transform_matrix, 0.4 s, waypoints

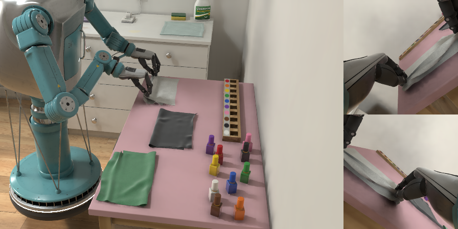R 488 -90 800, 44 1 -90, 90 1 44, 0, tips 15 41 125, 22 53 126, 3 47 125. L 486 102 800, 44 1 -90, -90 -1 -44, 0, tips 14 -41 125, 22 -50 125, 3 -47 125. Base. Camera 761 -1538 1560, -10 86 -51, 99 13 3
right matrix: -0.011 0.897 0.442 0.488 1.000 0.009 0.006 -0.090 0.002 0.442 -0.897 0.800; gripper: 0.000; thumb: 0.015 0.041 0.125; index: 0.022 0.053 0.126; middle: 0.003 0.047 0.125
left matrix: 0.013 -0.898 0.440 0.486 -1.000 -0.011 0.007 0.102 -0.001 -0.440 -0.898 0.800; gripper: 0.000; thumb: 0.014 -0.041 0.125; index: 0.022 -0.050 0.125; middle: 0.003 -0.047 0.125
base: 0.000 0.000 0.000

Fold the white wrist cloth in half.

right matrix: -0.012 0.882 0.470 0.477 1.000 0.011 0.005 -0.090 -0.001 0.470 -0.882 0.790; thumb: 0.021 0.083 0.101; index: 0.019 0.024 0.111; middle: 0.006 0.036 0.118
left matrix: 0.014 -0.884 0.467 0.475 -1.000 -0.011 0.007 0.102 -0.001 -0.467 -0.884 0.790; thumb: 0.021 -0.081 0.102; index: 0.018 -0.022 0.110; middle: 0.006 -0.035 0.117
